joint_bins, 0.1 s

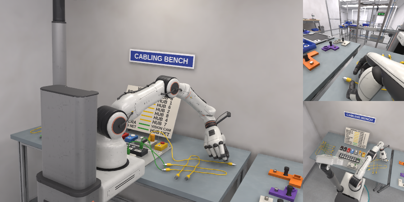R joints 14 65 58 -72 105 144, 644 -349 29, 10 -50 -86, -98 -21 0, 12, tips 25 43 155, 25 91 157, 9 61 105, -14 57 94, -30 55 85. Torso joints 573. Base. Camera -860 -716 671, 85 48 -22, 51 -86 6

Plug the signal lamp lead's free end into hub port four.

129 130 126 128 127 128 23 128 128 128 128 128 128 128 128 128 128 128 128 128 128 128 128 128 128 128
